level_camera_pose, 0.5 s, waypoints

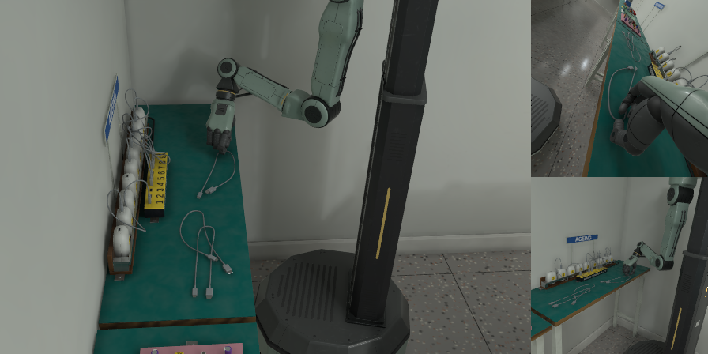R -98 1108 1794, -2 100 -1, -22 -1 -98, 5, tips 22 39 128, 24 74 131, 8 52 89, -13 48 79. Base. Camera 1114, 2 56 83, 100 -4 0
R476777698498600499478499402005t500500500i500500500m500500500r500500500 B500500500

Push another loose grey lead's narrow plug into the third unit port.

R476774698498600499478499402005t500499500i500501500m500500501
